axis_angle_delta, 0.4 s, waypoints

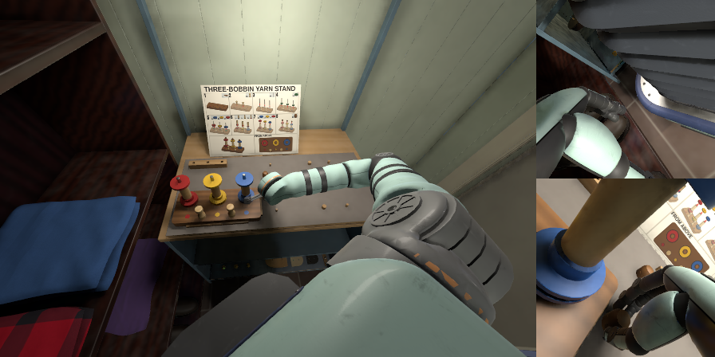R 400 -283 853, 0 -1 -100, 87 -50 0, 17, tips 13 25 104, 20 55 105, 5 55 105. L 39 246 467, -25 13 -96, -85 44 28, 81, tips 13 10 103, 18 -89 104, 3 -90 105. Base. Head -36 48. Camera 85 -47 1436, 50 -39 -77, -58 -81 3

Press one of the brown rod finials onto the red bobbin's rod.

right position: 1.1 0.0 6.1; rotation: 0.14 -0.08 0.99 1.0; gripper: 0.3; thumb: 0.1 1.3 -0.4; index: -0.1 -0.6 -0.2; middle: 0.0 -0.7 -0.3
left position: 0.0 0.0 0.0; thumb: 0.0 0.0 0.0
base: 0.0 0.0 0.0
